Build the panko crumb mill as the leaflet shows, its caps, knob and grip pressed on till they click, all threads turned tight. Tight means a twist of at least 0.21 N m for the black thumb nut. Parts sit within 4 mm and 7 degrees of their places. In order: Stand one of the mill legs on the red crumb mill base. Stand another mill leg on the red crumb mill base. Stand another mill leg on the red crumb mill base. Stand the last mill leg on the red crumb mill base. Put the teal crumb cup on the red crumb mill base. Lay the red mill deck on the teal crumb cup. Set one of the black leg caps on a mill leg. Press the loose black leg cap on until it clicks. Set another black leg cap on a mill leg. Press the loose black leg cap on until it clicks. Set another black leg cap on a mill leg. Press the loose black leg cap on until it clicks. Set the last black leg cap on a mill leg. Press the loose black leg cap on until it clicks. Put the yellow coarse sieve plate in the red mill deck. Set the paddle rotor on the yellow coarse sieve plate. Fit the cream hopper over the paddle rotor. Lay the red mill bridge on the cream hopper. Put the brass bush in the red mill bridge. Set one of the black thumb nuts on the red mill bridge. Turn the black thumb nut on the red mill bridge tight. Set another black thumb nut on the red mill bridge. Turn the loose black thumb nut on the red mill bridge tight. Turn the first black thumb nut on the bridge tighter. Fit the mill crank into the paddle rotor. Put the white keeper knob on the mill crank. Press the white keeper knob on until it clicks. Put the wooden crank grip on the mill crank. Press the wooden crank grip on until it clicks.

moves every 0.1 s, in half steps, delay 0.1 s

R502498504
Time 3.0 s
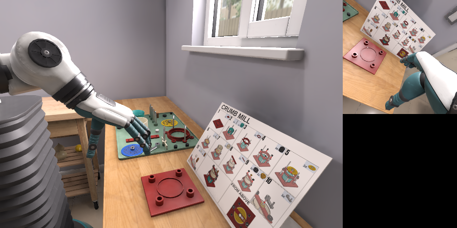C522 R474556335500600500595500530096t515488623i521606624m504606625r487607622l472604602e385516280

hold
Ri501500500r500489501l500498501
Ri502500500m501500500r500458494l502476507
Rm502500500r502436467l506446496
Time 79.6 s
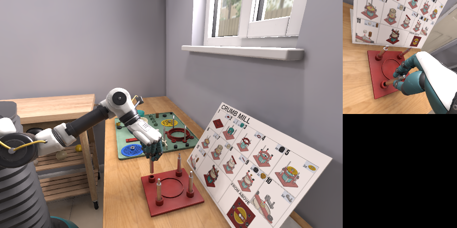C522 R486594382500600501593501463006t515536625i524554626m507558625r490543557l478541552e393572360

hold
hold
hold
R496498502
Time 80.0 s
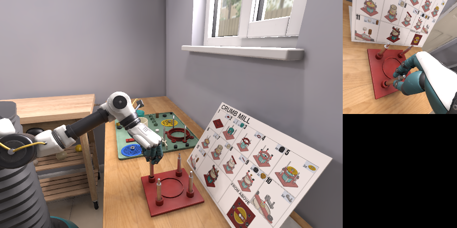C522 R486596382500600501593500463006t515536625i524554626m507558625r490543557l478541552e392572360

R496502502501500497500
R496504500
R497504499
R498506501
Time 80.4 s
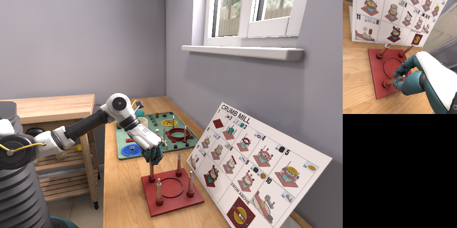C522 R486597382501600502593500463006t515536625i524554626m507558625r490543557l478541552e391573360

R498508501
R496514502
R496518500
R496516500
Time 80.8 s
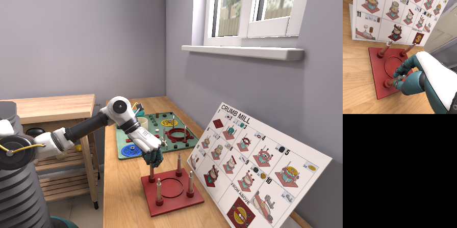C522 R486601382501600502593500463006t515536625i524554626m507558625r490543557l478541552e390574360

R497508499
hold
hold
R498500501t501506498i499497499
Rt500502500i500499500m500499500
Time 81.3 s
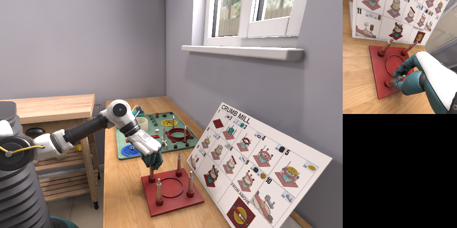C522 R486602382501600502593500463006t515535625i524554626m507558625r490543557l478541552e390574360

Rt500499500i500501500m500501500
Rt500497500i500503500m500504500
Rt500495500i500506500m500506500
Rt500490499i500515499m500512500r500500502l500499503
Rt500493499i500512499m500507500r501497504
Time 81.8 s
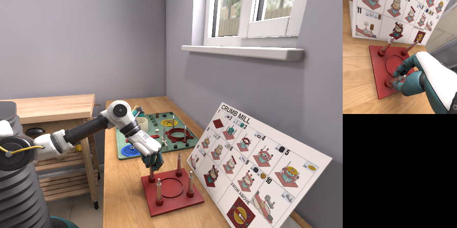C522 R486603382501600502593500463014t515531625i524558626m507563625r490543557l478541552e390574360

Rt500496500i499507500m500503501
Rm500499500r500499503l500500502
Rr500500502
R498492501i500499500r500500502l501500502
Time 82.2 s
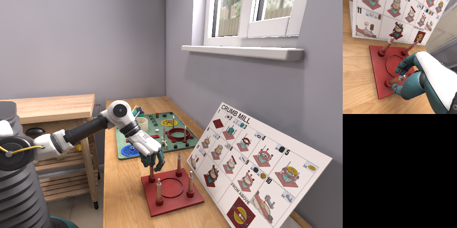C522 R486602382501600502593500463027t515526625i523568626m507568625r490540562l478540555e390574360

R498474501r500500502
R497452503500498500500r500500502l500500502
R496434512498494496500r500500502l500500502
R494430526496490491500r500500502
